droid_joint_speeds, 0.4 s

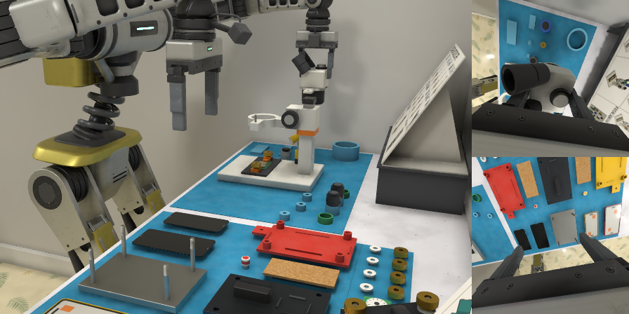R joints 94 68 -77 114 -81 105 -132, 381 -300 1036, 0 0 -100, 0 -100 0, 110. L joints 121 71 -115 96 99 -93 113, 425 407 1019, 1 1 -100, 100 1 1, 68. Torso joints 401. Base. Camera 723 -1021 1211, -34 89 -30, 93 36 1

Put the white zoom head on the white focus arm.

[0.00, 0.00, 0.00, 0.00, 0.00, 0.00, 0.00, 0.00, 0.18, 0.06, 0.22, 0.97, 0.25, -0.12, 0.96, 0.47, 0.001, 0.000, 0.000, 0.000]
